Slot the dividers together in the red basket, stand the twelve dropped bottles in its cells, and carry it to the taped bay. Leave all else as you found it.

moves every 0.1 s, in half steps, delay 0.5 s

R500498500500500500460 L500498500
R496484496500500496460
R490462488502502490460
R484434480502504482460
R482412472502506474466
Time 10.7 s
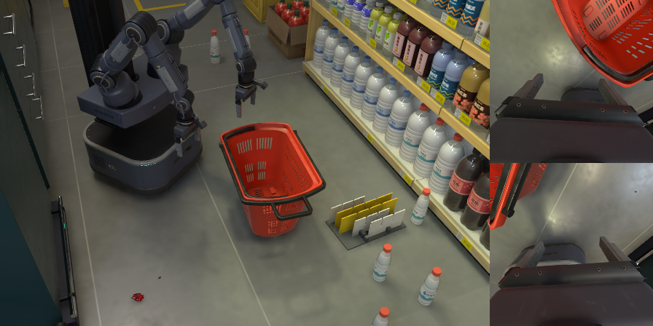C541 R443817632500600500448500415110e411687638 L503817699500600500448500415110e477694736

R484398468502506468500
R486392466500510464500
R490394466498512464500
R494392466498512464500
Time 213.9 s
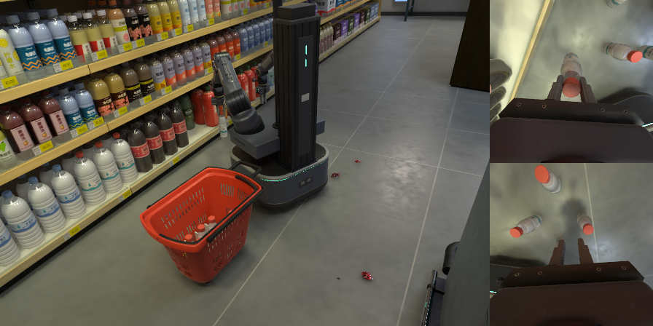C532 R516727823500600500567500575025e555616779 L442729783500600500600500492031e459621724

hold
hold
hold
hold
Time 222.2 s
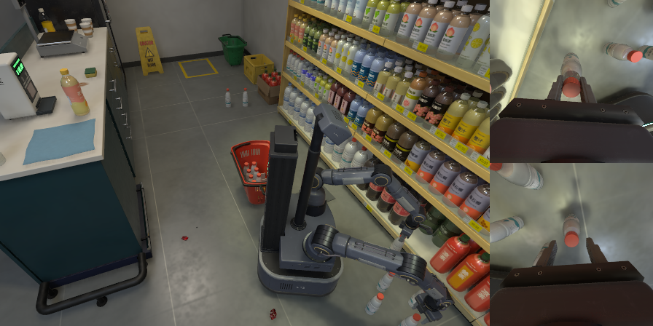C541 R714867373500600500518500402058e660751376 L728845469500600500432500427031e671737492

R500498502498500500467
hold
R500498502500500500500
R498498500
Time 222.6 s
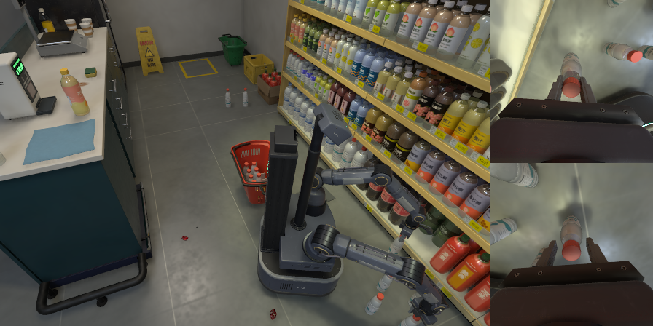C541 R714877372500600500518500402058e662759377 L728845469500600500432500427031e671737492

hold
hold
hold
R498496502
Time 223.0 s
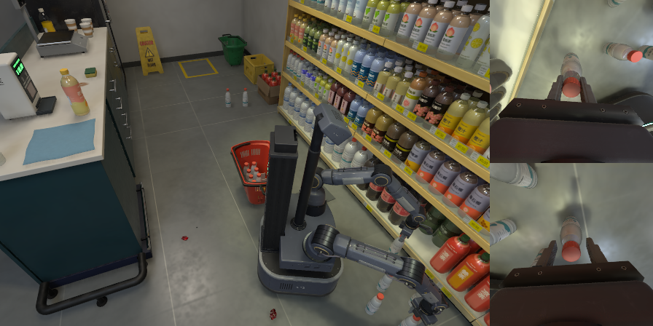C541 R714877372500600499518499402058e662759377 L728845469500600500432500427031e671737492

R498492502
R500492500500500500490
hold
hold
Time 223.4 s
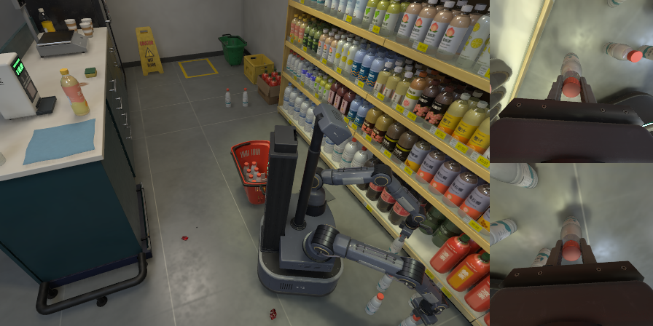C541 R714876372500600500518500402033e662759377 L728845469500600500432500427031e672737492

hold
hold
hold
hold
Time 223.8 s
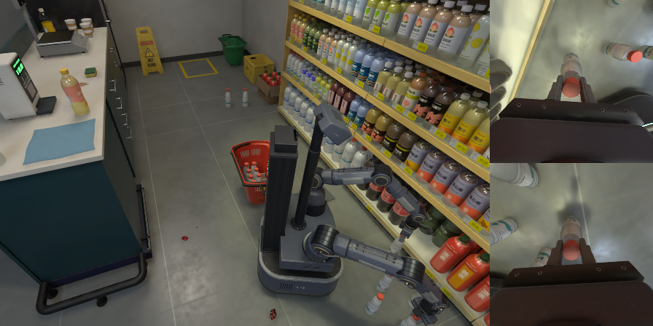C541 R714876372500600500518500402031e662758377 L728845469500600500432500427031e672737492

R500468500 L484480520
R500438502 L470462540500498500500
R502406512498504498500 L456442560500496500500
R498394528500506500500 L447436572
R498390546500508500500 L443430578500496500500
R496394560500510500500e478422524 L441428580
R497404570500510500500e480430532 L443430578500496502500
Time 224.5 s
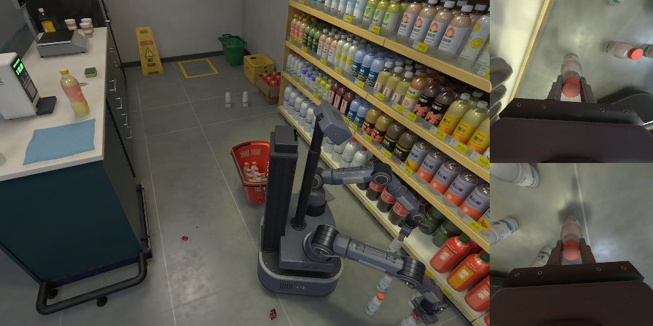C541 R714872372500600500518500402031e661757377 L727843472500600500432500426031e671736493

R497406576500508500500e482434538 L441430578500496502500
R497410582500508500500 L443430578500496500500
R495414586500508500500 L441428578500496500500
R495420588500508500500 L443430578
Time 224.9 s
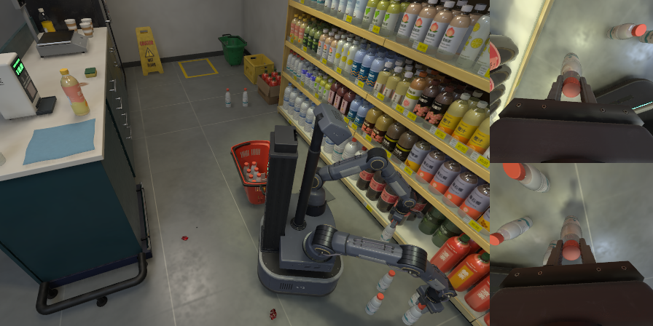C541 R714852379500600500513500401031e658740380 L716830486501600500434500425031e663719502

R495422592500508500500 L443432578500496500500
R493424594500510500500 L443430578500496500500
R491426596500508498500 L443430578500496500500
R491430596500508498500 L443430578500496500500
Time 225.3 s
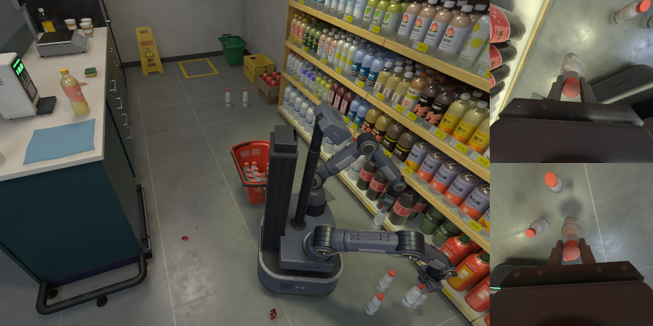C541 R713833395500600499507499400031e653726387 L704817502501600500436500423031e651705515

R491432600502508500500 L443428580
R489434602502510500500 L443428580500496500500
R489436598500508500500 L445430576
R489438600500508500500 L443430576502496502500
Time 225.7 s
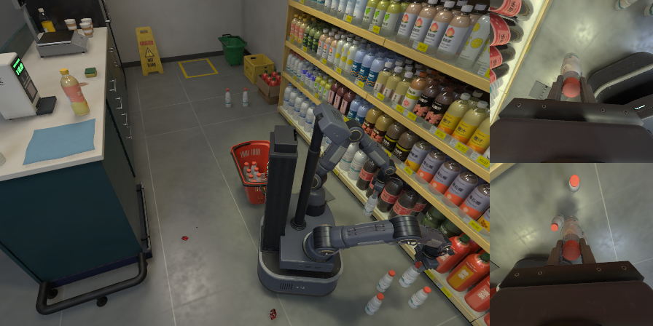C541 R712818414500600499500499400031e650716397 L692803518500600500438500421031e635695528

R489442600500510500500 L445434574502496502500
R489440604500510498500 L453442564500496500500
R489440604500508498500 L466456548
R489442600502508500500 L482474524
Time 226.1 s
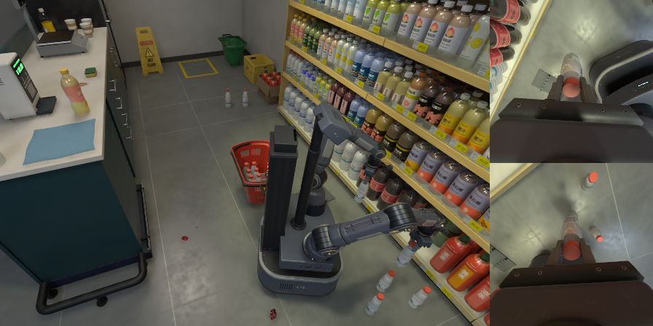C541 R710804435500600500494500400031e646709406 L681789535501600499440500420031e615691543

R489442604502508500500 L494488508502498500500
R491442602500508500500
R493444596500508498500
R495450580502506498500 L500496500
